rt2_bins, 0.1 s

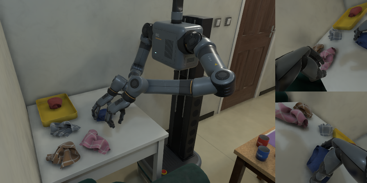R 518 -36 803, 0 0 -100, 99 -15 0, 96, tips 17 -13 122, 29 106 123, 6 107 125, -18 107 121. L 546 196 910, 1 0 -100, -97 25 -1, 19, tips 17 -29 123, 25 -65 125, 6 -65 124, -14 -65 121. Base. Camera 859 927 1477, -45 -77 -46, -86 51 0

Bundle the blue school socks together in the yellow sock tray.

0 128 128 126 128 128 128 0 128 128 128 128 128 128 128 128 128 128 128 128 128 128 128 128 128 128 204 128 128 128 128 128 128 128 128 128 128 128 128 128 128 128
